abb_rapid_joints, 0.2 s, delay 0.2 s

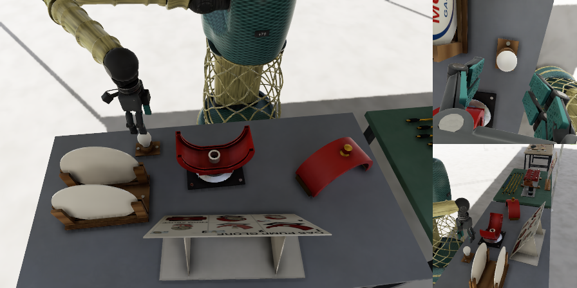R joints 152 80 32 118 -79 -89 -45, 570 -492 172, 0 1 -100, -98 19 0, 72. Torso joints 529. Camera 1211 -341 913, -57 9 -82, 14 99 1
MoveAbsJ [152.4,79.6,32.3,118.4,-79.3,-88.9,-45.4], vmax, fine, tool0;
g_MoveTo 71.9;
Set_torso [529.2];

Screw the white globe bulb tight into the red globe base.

MoveAbsJ [151.3,81.0,30.7,118.4,-82.2,-87.7,-52.8], vmax, fine, tool0;
